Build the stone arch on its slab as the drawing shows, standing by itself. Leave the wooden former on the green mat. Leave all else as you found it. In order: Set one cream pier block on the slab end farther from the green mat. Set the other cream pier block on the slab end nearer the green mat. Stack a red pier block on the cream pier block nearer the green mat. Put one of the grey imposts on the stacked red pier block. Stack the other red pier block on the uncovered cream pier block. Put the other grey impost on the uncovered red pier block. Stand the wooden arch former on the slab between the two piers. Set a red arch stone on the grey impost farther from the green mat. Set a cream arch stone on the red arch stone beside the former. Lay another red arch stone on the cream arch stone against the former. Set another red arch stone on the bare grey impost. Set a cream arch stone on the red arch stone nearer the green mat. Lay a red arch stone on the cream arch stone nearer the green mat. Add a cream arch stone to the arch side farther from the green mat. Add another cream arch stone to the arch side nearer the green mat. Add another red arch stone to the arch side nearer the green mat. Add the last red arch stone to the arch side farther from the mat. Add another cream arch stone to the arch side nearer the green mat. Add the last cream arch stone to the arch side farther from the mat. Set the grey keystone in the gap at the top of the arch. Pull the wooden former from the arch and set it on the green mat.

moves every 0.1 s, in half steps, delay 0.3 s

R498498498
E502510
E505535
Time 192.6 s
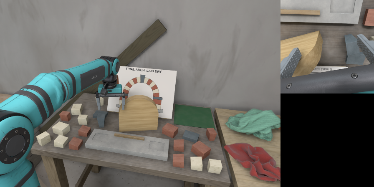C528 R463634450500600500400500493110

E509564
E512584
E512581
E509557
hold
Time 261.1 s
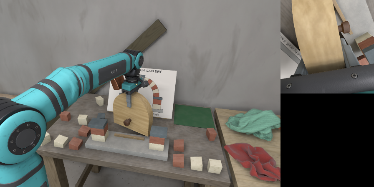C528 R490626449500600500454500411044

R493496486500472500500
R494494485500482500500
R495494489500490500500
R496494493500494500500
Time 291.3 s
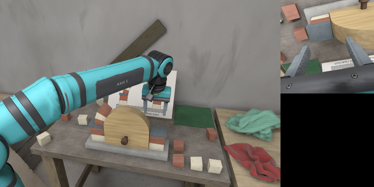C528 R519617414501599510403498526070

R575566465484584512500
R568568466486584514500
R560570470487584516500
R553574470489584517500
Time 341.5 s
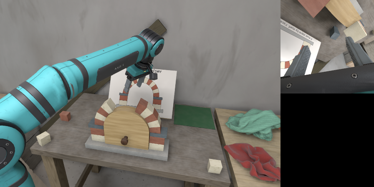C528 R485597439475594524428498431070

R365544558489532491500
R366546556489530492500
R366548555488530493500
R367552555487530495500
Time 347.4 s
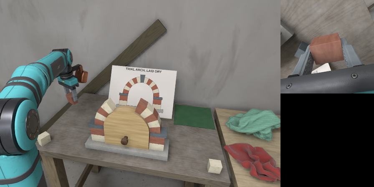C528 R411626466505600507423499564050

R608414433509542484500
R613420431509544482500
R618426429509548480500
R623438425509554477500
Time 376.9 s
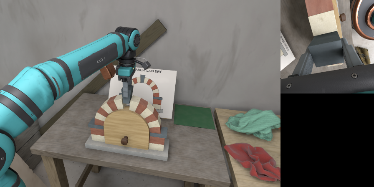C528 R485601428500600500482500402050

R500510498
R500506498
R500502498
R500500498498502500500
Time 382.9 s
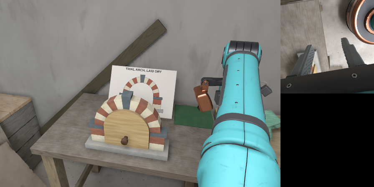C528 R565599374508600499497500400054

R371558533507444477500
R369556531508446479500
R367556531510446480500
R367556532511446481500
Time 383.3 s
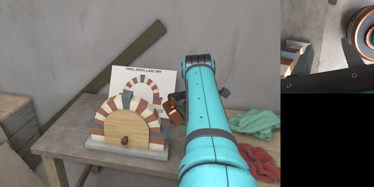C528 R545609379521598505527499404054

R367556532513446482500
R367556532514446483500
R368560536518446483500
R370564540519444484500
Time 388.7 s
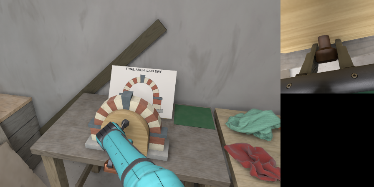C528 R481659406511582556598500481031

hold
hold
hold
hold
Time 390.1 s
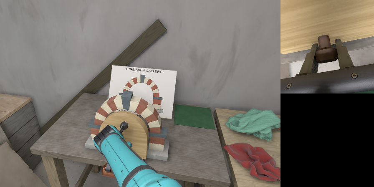C528 R480659402513578561598499480032

R499520486544498493500
R497520486541498492500
R497518486535498493500
R495516487530500496500
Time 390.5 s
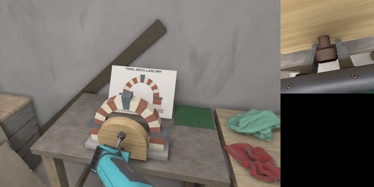C528 R480663401516561577598500480032

R495516485516500499500
R496518482502500502500
R499514486484500503500
R501502496475500505500
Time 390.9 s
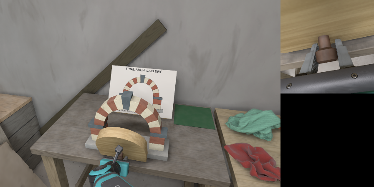C528 R480666399518545588598500480032

R504494501465500507500
R507492507459500508500
R514490507459500508500
R520490506461500508500
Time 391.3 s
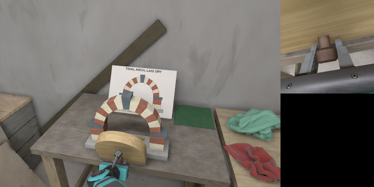C528 R479668397517551584598500480032

R531492500469500508500
R546492495477500507500
R565494489
R584496483
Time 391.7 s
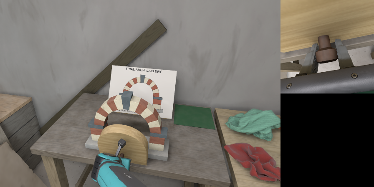C528 R481668399514570570598499481032

R600498480
R612498476
R617498475
R617498475
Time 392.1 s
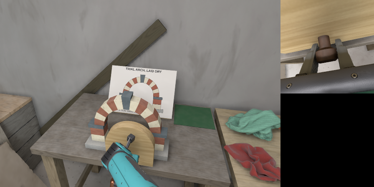C528 R491667397512575565598500481032

R610498477
R600498479
R582498482
R564498486
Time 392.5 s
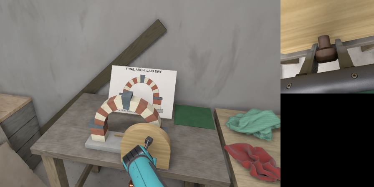C528 R509667394512575565598501481032

R545498489
R529498494
R517498495
hold
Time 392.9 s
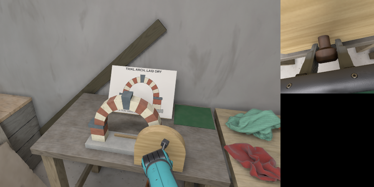C528 R522667391512575565598501481031

hold
hold
hold
R500496498500500500500
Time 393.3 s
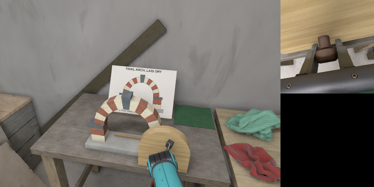C528 R525667391512575565598500481032

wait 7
R500498498500500500522
hold
hold
hold
R499496496
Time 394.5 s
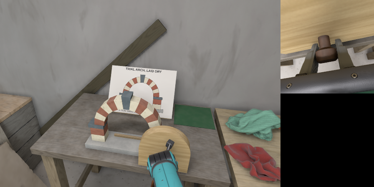C528 R525667391512575565598500481042

R497484486
R497466472
R493436454500506500500
R493408442496516501510
R495380444490534502500
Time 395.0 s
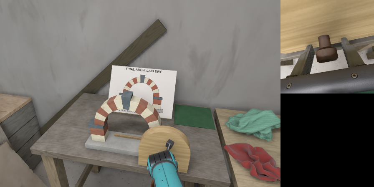C528 R525666390512575564598500481053

R502364454483550506500
R505354472478564510500
R508352487477574512500
R510354502474580516500
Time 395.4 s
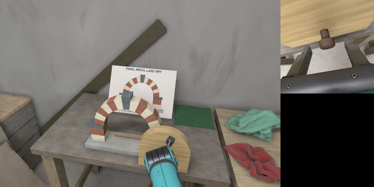C528 R523652382518577561596500471063

R510360517476582519500
R511372534475584523500
R511388547478584526500
R510410559481582531500
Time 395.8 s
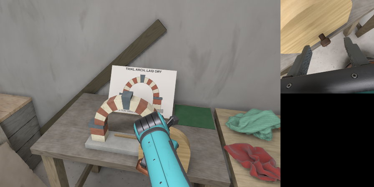C528 R525628379532586540577501436063

R510432564484582535500
R506464562487580538500
R504494557491578541500
R501526546495572542500
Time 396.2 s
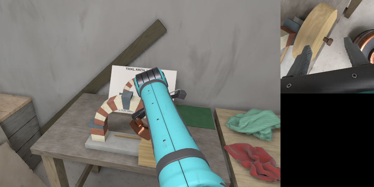C528 R526611387531594515541501409063

R499546534498564540500
R497550520501548530500
R498544510501530520500
R498528502501516510500
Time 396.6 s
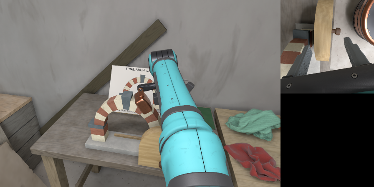C528 R526610396512599501500501400063

hold
hold
hold
R500502498
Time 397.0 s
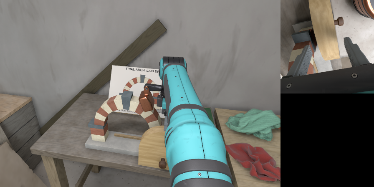C528 R526617398500600500482500402063

R500524498
R500548498
R500568500
R500574500
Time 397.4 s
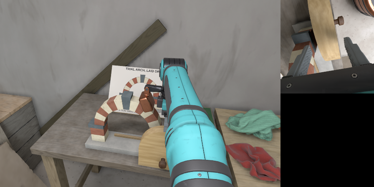C528 R526618398500600500481500402063

R502572498
R502566498
R500554498
R500544498
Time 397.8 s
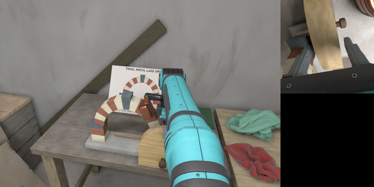C528 R526630398500600500481500402063

R500530498
R500518498
hold
hold
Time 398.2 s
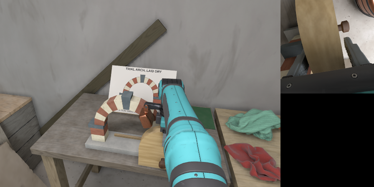C528 R526638398500600500481500402063

hold
R500498498500500500460
R500498498500500500460
R500498498500500500460
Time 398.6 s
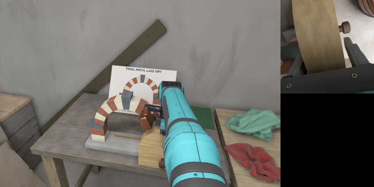C528 R526639398500600500481500402063

R500498498500500500490
R501494496500500500490
R505488493500500500490
R515474485
R528458474
R549444470
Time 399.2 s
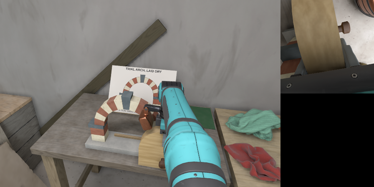C528 R526639398500600500481500402044

R576436471
R598440481
R615450494
R620460510
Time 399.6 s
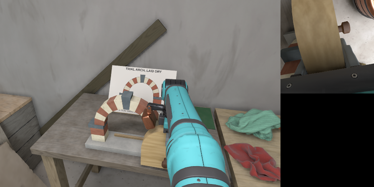C528 R531634394500600500481500402044

R621468528
R615472547
R606474565
R595474582
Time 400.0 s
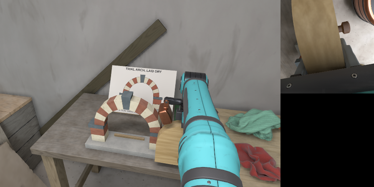C528 R549627394500600500481500402044

R583474594
R571476605
R560478611
R551478617502500500500
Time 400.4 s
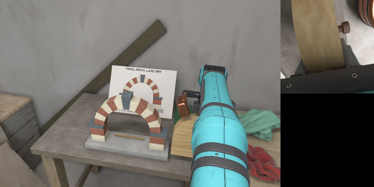C528 R566624404500600500481500402044

R543480618
R535482622
R530486623
R526488623
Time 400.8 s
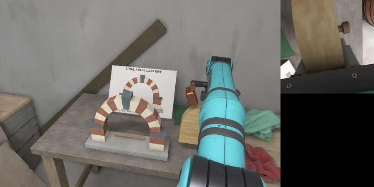C528 R576621422500600500481500402044

R522490624
R518492625
R512498626
R510504626
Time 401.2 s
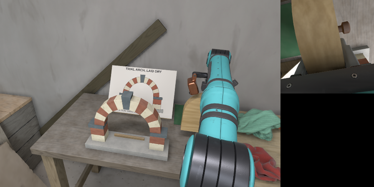C528 R581620442500600500481500402044

R508510625
R505520621
R502532616
R499542600
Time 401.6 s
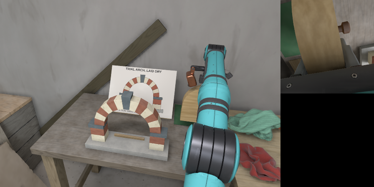C528 R584620463500600500481500402044

R499552578
R499550549
R499540525
R498522509
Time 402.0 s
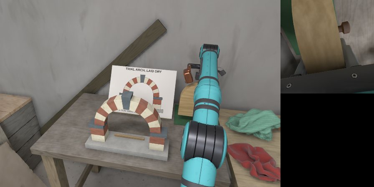C528 R584627482500600500481500402044

hold
R498498498
hold
hold
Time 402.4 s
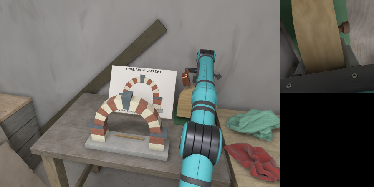C528 R584634487500600500481500402044

hold
hold
hold
R497490496
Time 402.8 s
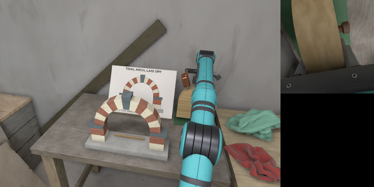C528 R584635487500600500481500402044

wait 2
R497498496
R499508496
R499512496
R499510496
R497504496
R497502496
hold
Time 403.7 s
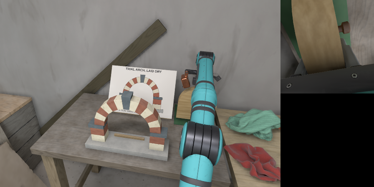C528 R584637487500600500481500402044

hold
R498492498
hold
hold
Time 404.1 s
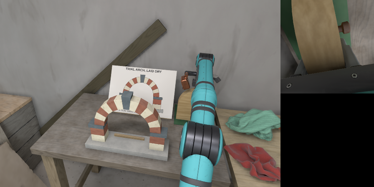C528 R584638486500600500481500402044

R498496498500500500516
hold
hold
hold
R500492498
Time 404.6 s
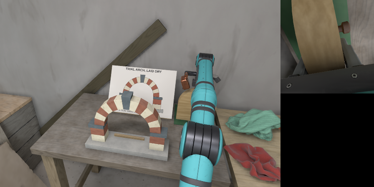C528 R584638486500600500481500402060

R499476496
R499448496
R497418496
R495390495
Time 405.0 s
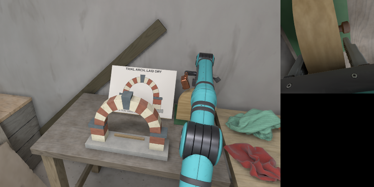C528 R584637487500600500481500402060

R492376489
R479374478
R466376462
R449382447500500500520
